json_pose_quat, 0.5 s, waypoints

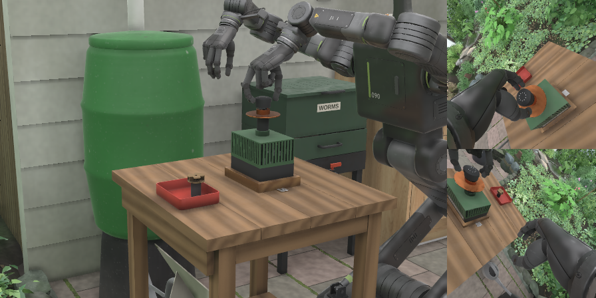R 503 -273 254, 0 0 -100, 90 43 0, 45, tips 15 17 124, 24 77 125, 6 77 125, -10 40 66, -21 39 60. L 532 -3 228, 0 0 -100, -98 17 0, 52, tips 15 -13 125, 24 -80 125, 6 -80 125, -10 -41 64, -22 -40 57. Base. Camera 1423 1340 519, -48 -84 -26, -87 50 1
{"right": {"position": [0.503, -0.273, 0.254], "rotation": [0.000, 0.534, 0.846, 0.000], "gripper": 0.045, "thumb": [0.015, 0.017, 0.124], "index": [0.024, 0.077, 0.125], "middle": [0.006, 0.077, 0.125], "ring": [-0.010, 0.040, 0.066], "little": [-0.021, 0.039, 0.060]}, "left": {"position": [0.532, -0.003, 0.228], "rotation": [0.000, -0.643, 0.766, 0.001], "gripper": 0.052, "thumb": [0.015, -0.013, 0.125], "index": [0.024, -0.080, 0.125], "middle": [0.006, -0.080, 0.125], "ring": [-0.010, -0.041, 0.064], "little": [-0.022, -0.040, 0.057]}, "base": [0.000, 0.000, 0.000]}

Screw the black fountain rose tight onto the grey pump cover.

{"right": {"position": [0.503, -0.273, 0.253], "rotation": [-0.002, 0.539, 0.842, 0.001]}, "left": {"position": [0.532, -0.003, 0.227], "rotation": [0.000, -0.953, 0.304, -0.001], "gripper": 0.053, "index": [0.024, -0.079, 0.125], "middle": [0.006, -0.079, 0.125], "ring": [-0.010, -0.041, 0.066], "little": [-0.022, -0.040, 0.058]}}
